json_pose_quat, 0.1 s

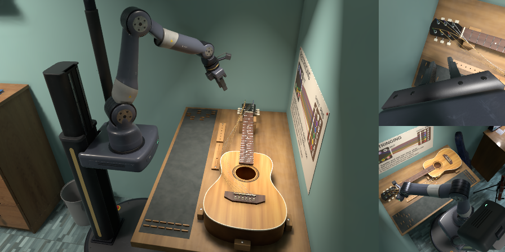R 462 322 213, 36 26 -90, 57 -82 0, 30. Base. Camera 569 -975 816, -18 82 -54, 98 19 -4
{"arm": {"position": [0.462, 0.322, 0.213], "rotation": [0.070, -0.929, -0.293, -0.214], "gripper": 0.030}, "base": [0.000, 0.000, 0.000]}

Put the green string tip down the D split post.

{"arm": {"position": [0.461, 0.321, 0.215], "rotation": [0.069, -0.930, -0.292, -0.211]}}
